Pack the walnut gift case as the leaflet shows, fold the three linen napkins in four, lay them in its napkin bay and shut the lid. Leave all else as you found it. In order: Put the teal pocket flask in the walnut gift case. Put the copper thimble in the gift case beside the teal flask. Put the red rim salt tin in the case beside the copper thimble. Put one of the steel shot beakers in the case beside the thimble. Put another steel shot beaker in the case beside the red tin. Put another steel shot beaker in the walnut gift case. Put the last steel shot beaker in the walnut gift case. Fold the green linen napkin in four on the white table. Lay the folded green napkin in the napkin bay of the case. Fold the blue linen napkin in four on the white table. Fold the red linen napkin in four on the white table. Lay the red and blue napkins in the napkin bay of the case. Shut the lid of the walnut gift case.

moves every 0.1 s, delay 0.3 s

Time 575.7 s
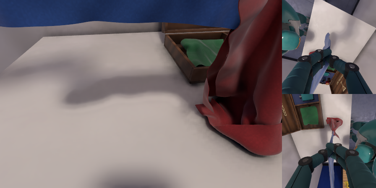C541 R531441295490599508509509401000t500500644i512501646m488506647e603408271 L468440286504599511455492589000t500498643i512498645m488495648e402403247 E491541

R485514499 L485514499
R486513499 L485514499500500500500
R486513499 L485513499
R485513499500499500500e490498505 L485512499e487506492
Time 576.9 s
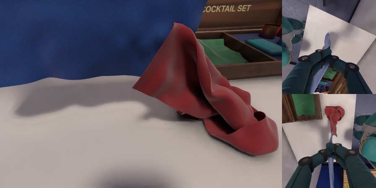C541 R512457294490599508510509401000t500500644i512501646m488506648e591408279 L449456285504599512455491589000t500498643i512498645m488495648e386413238 E491541

R486511500e487499505 L485511500
R486511500e487498504 L486510500
R486510500 L486510500
R485511500 L485511500
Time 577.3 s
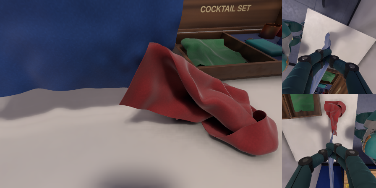C541 R506461294490599508510509401000t500500644i512501646m488506648e585408282 L443461285504599511455491589000t500498643i512498645m488495648e381416235 E491541

R486510501 L486509500
R489508500 L489508500
R493505500 L492506500
R496503500
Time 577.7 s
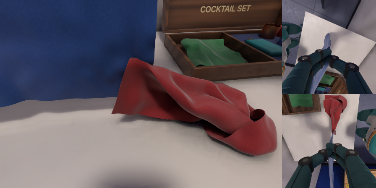C541 R500466295491599508510509401000t500500644i512501646m488506648e579408285 L437465286504599512455491589000t500498643i512498645m488495648e378420232 E491541

hold
hold
hold
hold
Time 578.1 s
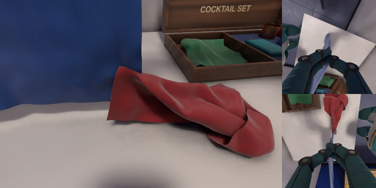C541 R497468294490599508509509401000t500500644i512501646m488506648e577408286 L435467286504599512455491589000t500498643i512498645m488495648e377421230 E491541

hold
hold
hold
hold
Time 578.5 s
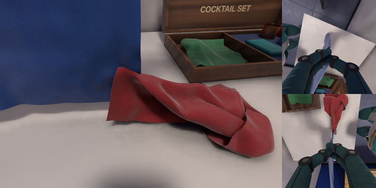C541 R497468294490599508509509401000t500500644i512501646m488506648e577408286 L435467286504599512455491589000t500498643i512498645m488495648e377421230 E491541

E513500
E534500
E554500
E556500
E540500
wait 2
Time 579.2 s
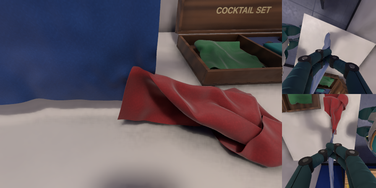C542 R503470288491599509502509400000t500500644i512501646m488506648e582411273 L440469284504599511462491592000t500498643i512498645m488495648e378423234 E500541

hold
hold
hold
hold
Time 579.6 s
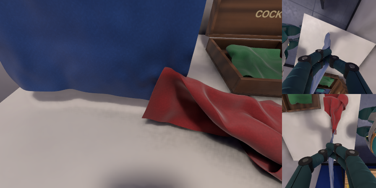C541 R513468287493599511484509402000t500500644i512501646m488506648e588409259 L451467295506599510479491597000t500498643i512498645m488495648e381421256 E506541

R500500503 L499500503
R499499507499500500500 L498500507499501500500
R498499514498500500500 L497500514498502500500
R497499521498500500500 L496499521498503500500
R497499525498500500500e491504508 L496499525498504500500
R497499526498500500500e490504508 L496498526498504499500
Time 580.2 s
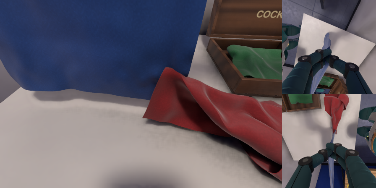C541 R513468289493599510484508402000t500500644i512501646m488506648e587410260 L451467297507599509481492598000t500498643i512498645m488495648e381422258 E506541

R497498526498500500500e488505509 L496498526498504499500
R496499526498500500500e487507511 L495499526498503500500
R496498526499500501500e486506510 L495499527498503500500e511498512
R497499527499500501500e487507510 L496500527499504500500
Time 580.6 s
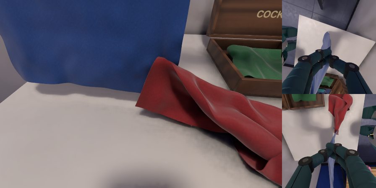C542 R512467300492600506484505401000t500500644i512501646m488506648e582412264 L449466307508600505487496599000t500498643i512498645m488495648e385423263 E506541

R498497526e486505508 L498497525500503499500
R499499524e488507508 L498499524501502499500
R499499524502501501500e492505505 L498499524502502498500
R500500523503501502500 L500500523503501498500
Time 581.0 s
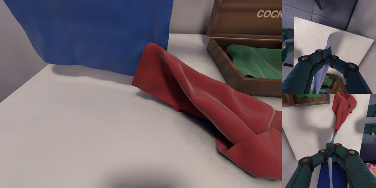C542 R511466311491600503484502401000t500500644i512501646m488506647e576415268 L447466319508600502492498600000t500498643i512498645m488495648e390422268 E506541

R502500522504500502500 L501500522504500498500
R502499522505500502500 L502500522505499498500
R502499522505501503500 L501500522505499497500
R502500521506501503500 L501500521505500497500
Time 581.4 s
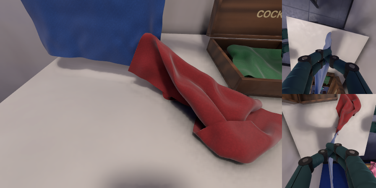C541 R510466322489599506483504401000t500500644i512501646m488506647e573418271 L447466329511599505494496600000t500498643i512498645m488495648e393424272 E506541

R503500521505501502500 L502500521505500497500
R503500521505501502500e497502502 L502500521505499497500
R502501519504500502500e497502502 L502501519
R502502514e497503502 L501502514502500499500
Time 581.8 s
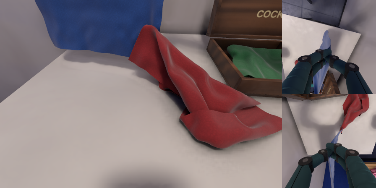C541 R511466331486598514482511402000t500500644i512501646m488506647e572420272 L448465339515598511493490599000t500498643i512498645m488495648e395425275 E506541

R502504504499500500500 L501504505499500500500
R501503495497500498500 L501503495497500502500
R500504491496500497500 L500505490496501503500
R500504490495500498500 L500504490496501503500
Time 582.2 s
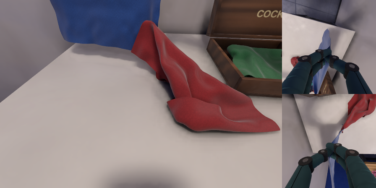C541 R512467338484597517482514403000t500500644i512501646m488506647e571421273 L449466346517597515492486599000t500498643i512498646m488495648e398426277 E506541

R500504490495499498500 L500504491495501502500
R500505491495499497500 L500504491495501503500
R500505491495500497500 L500505491496500503500
R500504491495500498500 L500504491496500503500
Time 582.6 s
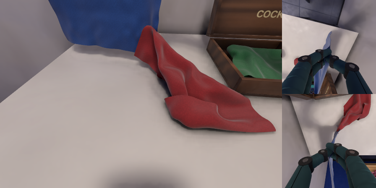C541 R512469334487599511483508402000t500500644i512501646m488506647e570422274 L449468342514599509493492599000t500498643i512498646m488495648e399427278 E506541

R500503492496499498500 L500503492496501502500e503497500
R501503494497499498500 L501503494497501501500
L500501496498500501500
hold
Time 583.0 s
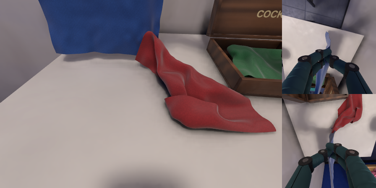C542 R512471330490599504484502401000t500500644i512501646m488506647e568422274 L449470338509600503494498600000t500498643i512498645m488495648e399426278 E506541

hold
hold
hold
hold
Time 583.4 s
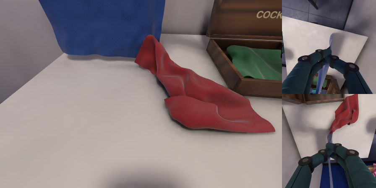C541 R512472329491600502485500401000t500500644i512501646m488506647e568423274 L449471337508600500494500600000t500498643i512498645m488495648e400426278 E506541

R500500500
hold
hold
L500500500
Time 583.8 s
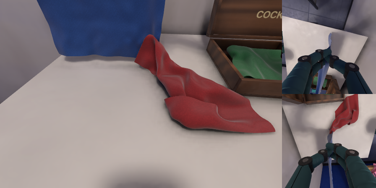C541 R512472329491600502485500401000t500500644i512501646m488506647e568423274 L449471337508600500494500600000t500498643i512498645m488495648e400426278 E506541

hold
hold
hold
hold
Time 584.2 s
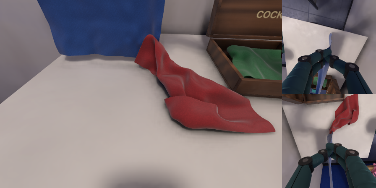C541 R512472329491600502485500401000t500500644i512501646m488506647e568423274 L449471337508600500494500600000t500498643i512498645m488495648e400426278 E506541

R500503500 L500503500
R500507499 L500507499
R500510497 L499510497
R500510494 L499510494
